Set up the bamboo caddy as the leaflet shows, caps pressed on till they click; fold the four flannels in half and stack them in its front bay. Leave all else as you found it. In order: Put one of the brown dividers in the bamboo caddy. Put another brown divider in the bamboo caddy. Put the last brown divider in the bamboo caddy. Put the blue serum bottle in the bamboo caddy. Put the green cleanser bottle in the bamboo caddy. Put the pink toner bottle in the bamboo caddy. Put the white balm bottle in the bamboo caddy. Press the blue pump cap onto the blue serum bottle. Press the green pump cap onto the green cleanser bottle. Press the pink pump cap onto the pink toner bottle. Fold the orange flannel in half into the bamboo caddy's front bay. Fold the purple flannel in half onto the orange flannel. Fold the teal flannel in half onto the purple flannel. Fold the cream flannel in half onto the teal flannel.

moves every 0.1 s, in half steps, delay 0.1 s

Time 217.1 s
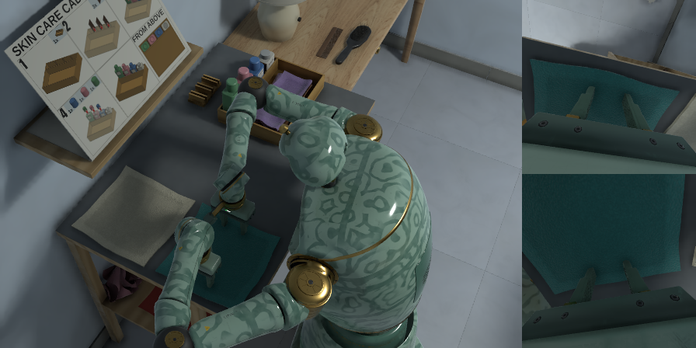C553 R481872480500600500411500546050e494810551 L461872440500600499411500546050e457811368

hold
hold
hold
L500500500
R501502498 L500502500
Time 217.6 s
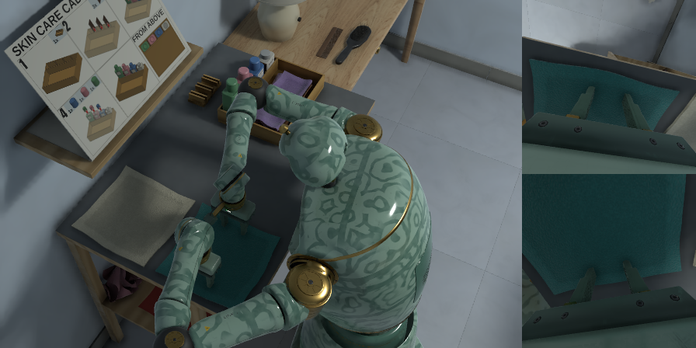C553 R481872481500600500411500546050e494810552 L461872440500600500411500546050e457811368

L502504501
R502504501 L502504501
R502504501 L502504501
R500504500
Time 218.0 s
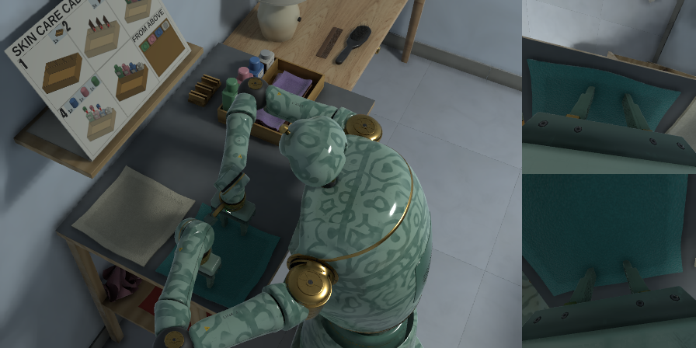C553 R481873480500600500411500546050e494811552 L461873440500600500411500546050e457812368

R500504500 L501504498
hold
hold
hold
R502502501500500500490 L500502500500500500490
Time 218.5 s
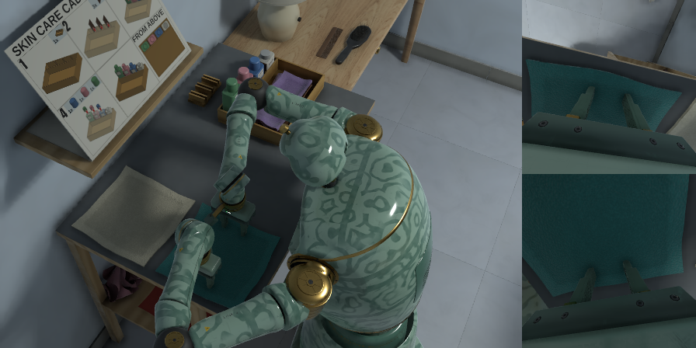C553 R481873480500600500411500546050e494811551 L461874440500600500411500546050e457812368

R502504501500500500490 L500502500500500500490
R500504500500500500490 L501504498500500500490
R500502500500500500490 L501502498500500500490
R502502501500500500490 L500502500500500500490
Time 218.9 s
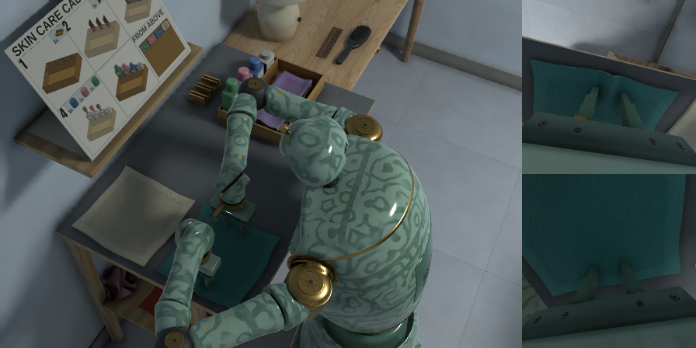C553 R481873480500600500411500546032e494811552 L462874440500600500411500546033e457812368

R502504501500500500490 L500504500499500502490
R502504501500500500490 L500504500499500502490
R502502501500500500490 L501502498500500500490
hold
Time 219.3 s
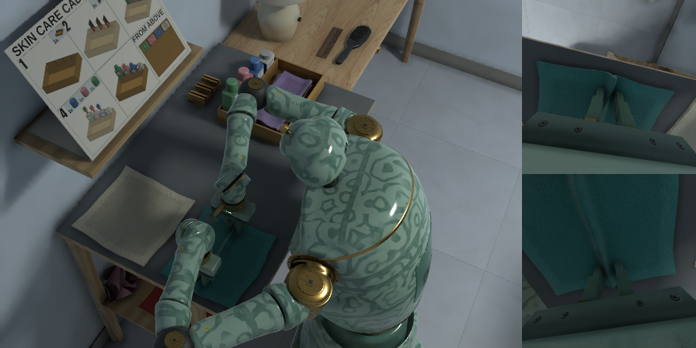C553 R481873480499600500411499546015e494811552 L462874440500600500411500546015e457812368

R502504501501500498497 L500504500500500500497
hold
hold
L500502500
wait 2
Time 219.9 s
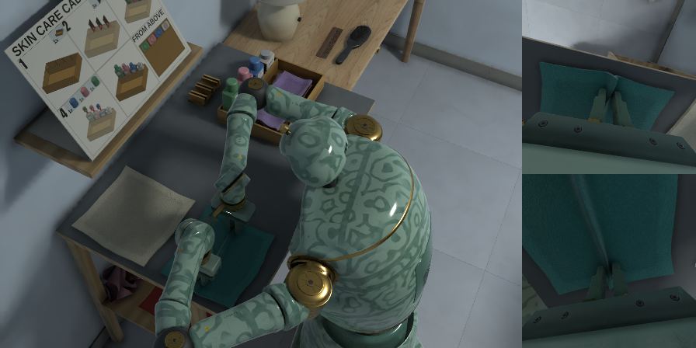C553 R481873480500600500411500546013e494811552 L462874440500600500411500546013e457812368

L500504500
hold
hold
L500502500
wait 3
R502504501500500500493 L500504500500500500493
R502504501500500500493 L500502500500500500493
R500502500
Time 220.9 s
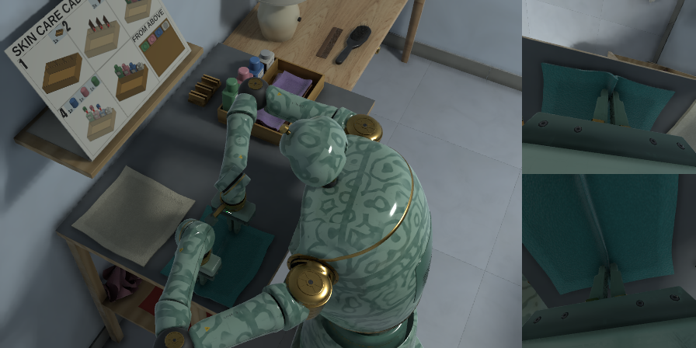C553 R481873480500600500411500545007e494811552 L462874440500600500411500546006e457812368

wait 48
L498500499
R500500500
L500498500500500500490
R500500500 L500498500
hold
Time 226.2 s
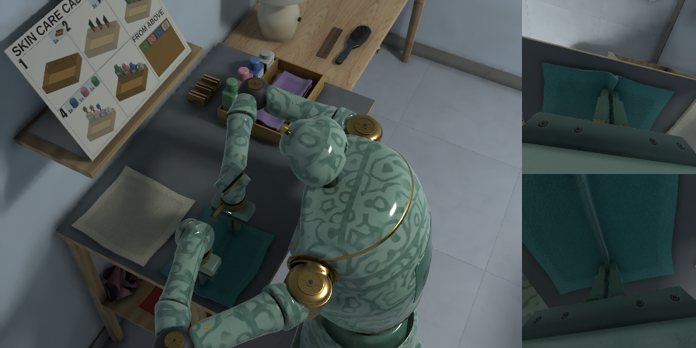C553 R481873480500600500411500546006e494811551 L462873440500600500411500546005e457812368

hold
hold
R500488500 L500488500
R500474500 L500474500
R500462500500500500490 L500462500
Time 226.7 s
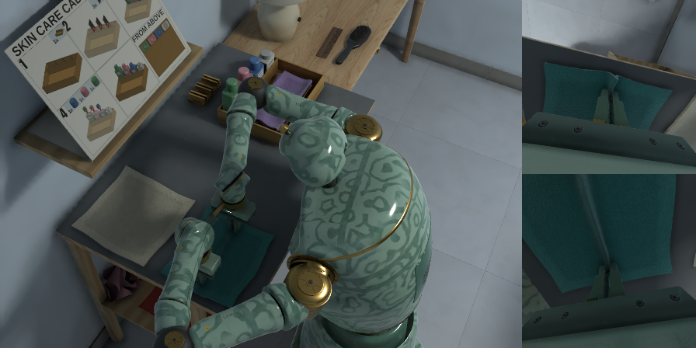C553 R481871480500600500411500546006e494810551 L461872440500600500411500546005e457811368

R502454501 L502454499
R502446501 L502446499
R500444500 L502442501
R500442500 L502442501500500500500
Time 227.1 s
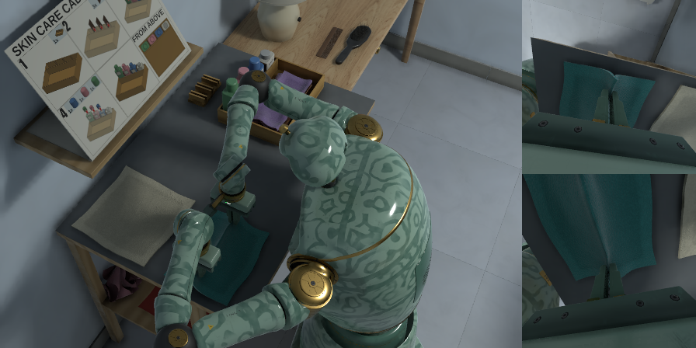C553 R481861480500600500411500545005e495804552 L462861440500600500411500546005e458806368

R500442500 L502442501
R502442501 L502442499
R502442501 L500442500
R500442500 L500442500
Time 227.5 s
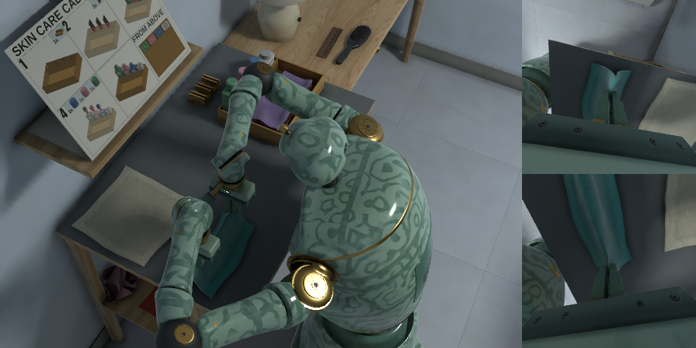C553 R481847481500600500411500546005e498795551 L462847440500600500411500546005e461797368

R500442500 L502442501
R502442499 L502442499
R502442501 L502442499
R500448500 L502448499
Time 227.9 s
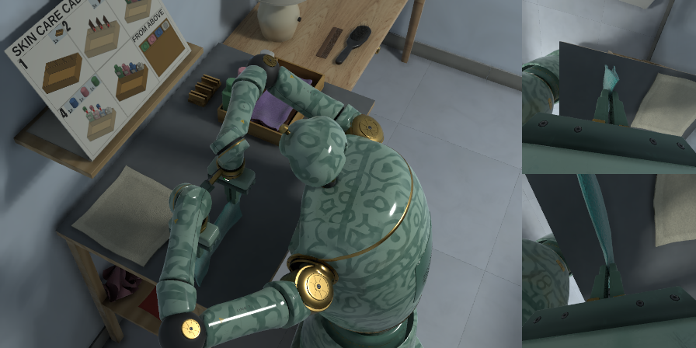C553 R481836480500600500411500546005e500789550 L462836440500600500411500546005e463791368

R500456500 L502456501
R500466500 L502466501e521462499
R500474500 L500474500e532450498
R502484499 L500484500e525462498
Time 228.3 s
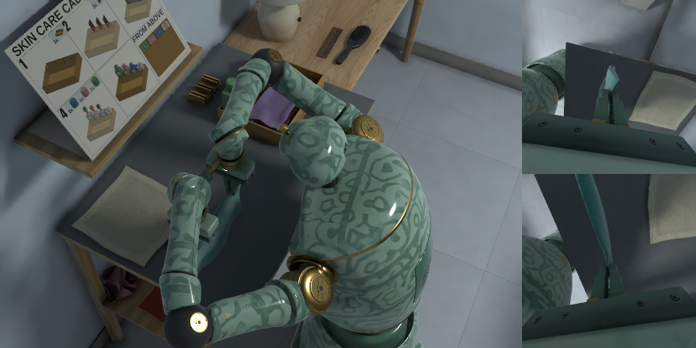C553 R481827481500600500411500546005e502782549 L462827440500600500411500545005e468782369

Le509488498
hold
hold
hold
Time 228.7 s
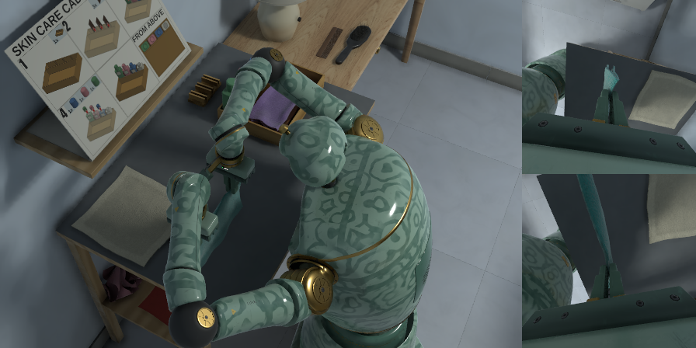C553 R481826480500600500411500546005e503782549 L462827440500600500411500545005e469780369

hold
hold
hold
hold
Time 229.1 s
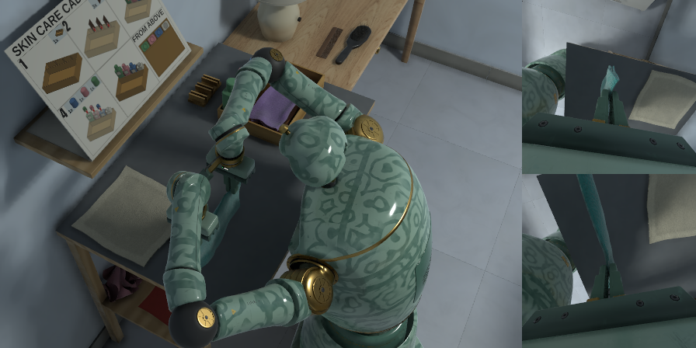C553 R481826480500600500411500546005e503782549 L462827440500600500411500545005e469780369

hold
hold
hold
hold
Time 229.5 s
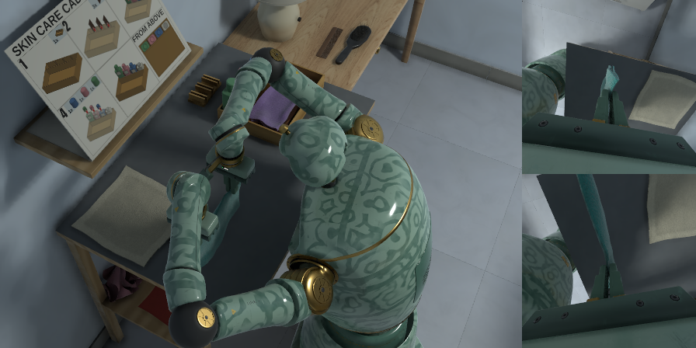C553 R481826480500600500411500546005e503782549 L462827440500600500411500545005e469780369

hold
hold
hold
hold
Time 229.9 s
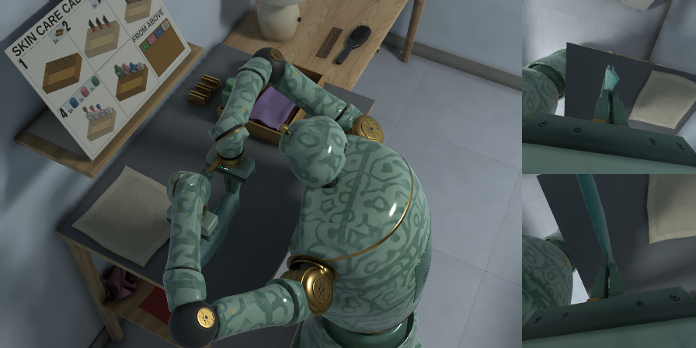C553 R481826480500600500411500546005e503782549 L462827440500600500411500545005e469780369

hold
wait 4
B500499500
B499493497
B497482493
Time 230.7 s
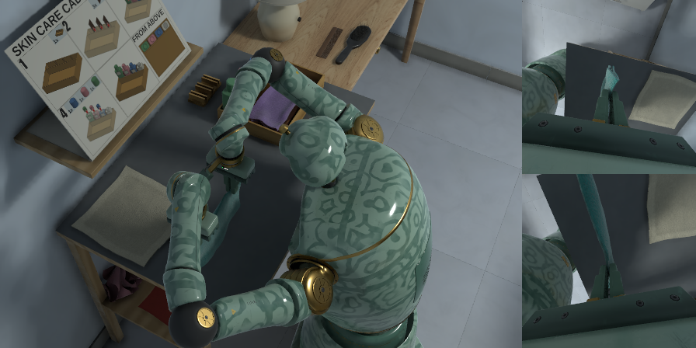C553 R481826480500600500411500546005e503782549 L462827440500600500411500545005e469780369

B495469488
B493457484
B492449481
L502498501 B491443478
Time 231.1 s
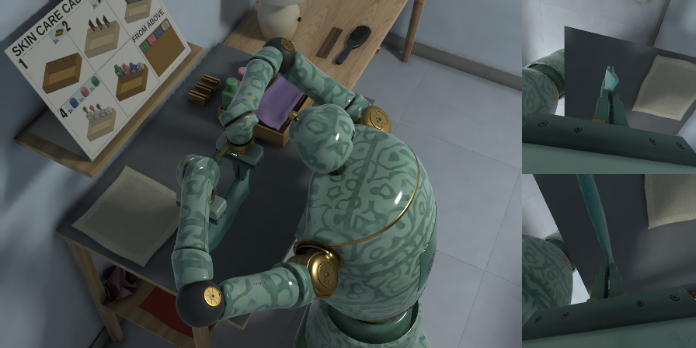C553 R488826494500600500413500548005e512782562 L467827455500600500412500548005e472780383

B490442478
B490444478
B491450480
B493457483
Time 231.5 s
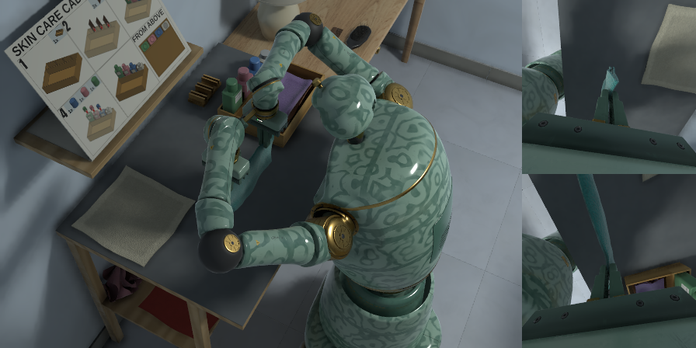C553 R503826522500600500416500554005e531782588 L480827484500600499416500554005e480780412

B495468488
B497481493
hold
hold
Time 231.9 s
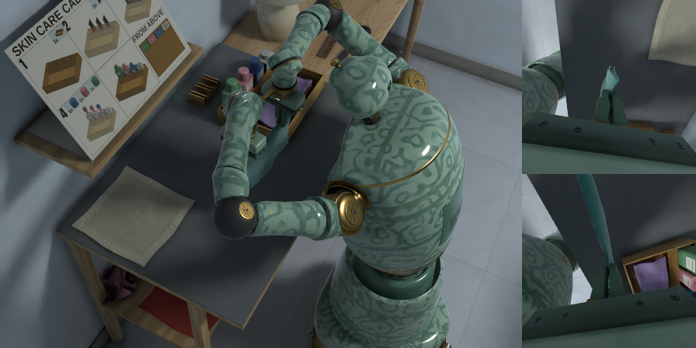C553 R513826538500600500418500557005e544782603 L489827501500600499418500557005e486780429

hold
hold
hold
hold
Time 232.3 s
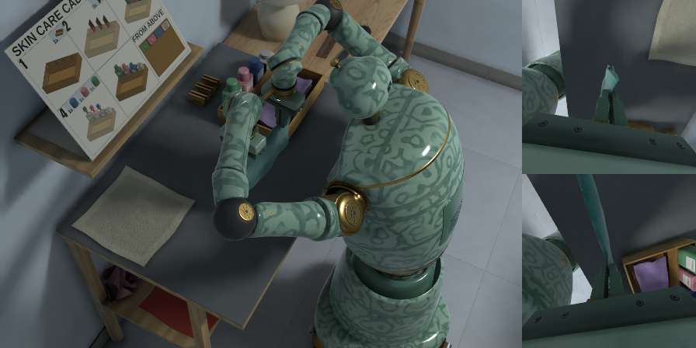C553 R513826538500600500418500557005e544782603 L488827500500600500418500557005e486780429

hold
hold
hold
hold
